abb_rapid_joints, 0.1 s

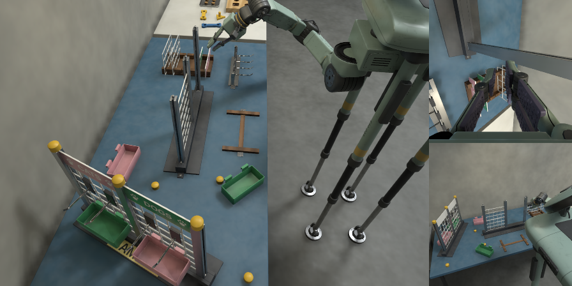R joints 78 85 -56 121 -106 88 -51, 736 -154 269, 70 -1 -71, 71 -1 70, 16. Torso joints 583. Base. Camera 598 973 931, 8 -66 -75, -99 -12 0
MoveAbsJ [77.7,84.6,-55.8,121.4,-106.2,88.2,-51.5], vmax, fine, tool0;
g_MoveTo 16.0;
Set_torso [583.2];
Set_base [0.0,0.0,0.0];

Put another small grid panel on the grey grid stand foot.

MoveAbsJ [78.9,82.5,-57.5,115.4,-107.6,85.1,-59.0], vmax, fine, tool0;
Set_base [-0.1,0.1,0.0];
